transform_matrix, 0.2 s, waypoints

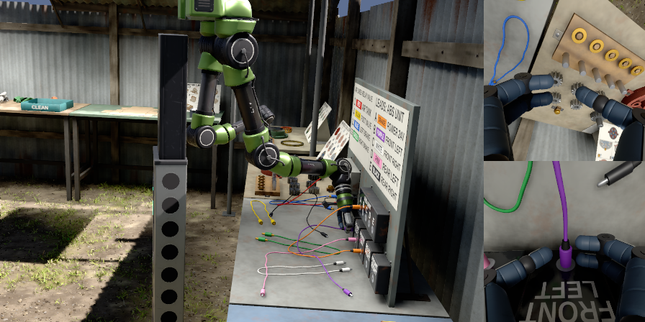R 544 -194 53, 14 -2 -99, 15 99 0, 25, tips 0 -22 130, 12 20 131, -12 20 131. L 371 419 192, 26 5 -96, -18 98 0, 24, tips 0 21 129, 12 -20 130, -12 -20 131. Base. Camera -218 -1927 766, 19 95 -24, 98 -18 5
right matrix: -0.978 0.151 0.141 0.544 0.150 0.989 -0.017 -0.194 -0.142 0.004 -0.990 0.053; gripper: 0.025; thumb: 0.000 -0.022 0.130; index: 0.012 0.020 0.131; middle: -0.012 0.020 0.131
left matrix: -0.950 -0.176 0.258 0.371 -0.170 0.984 0.048 0.419 -0.262 0.001 -0.965 0.192; gripper: 0.024; thumb: 0.000 0.021 0.129; index: 0.012 -0.020 0.130; middle: -0.012 -0.020 0.131
base: 0.000 0.000 0.000

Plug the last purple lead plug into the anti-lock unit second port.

right matrix: -0.978 0.151 0.141 0.517 0.150 0.989 -0.017 -0.188 -0.142 0.004 -0.990 0.078; thumb: 0.000 -0.021 0.130; index: 0.012 0.021 0.130; middle: -0.012 0.021 0.131
left matrix: -0.948 -0.187 0.257 0.371 -0.180 0.982 0.052 0.419 -0.262 0.003 -0.965 0.192; gripper: 0.025; thumb: 0.000 0.022 0.128; index: 0.012 -0.021 0.131
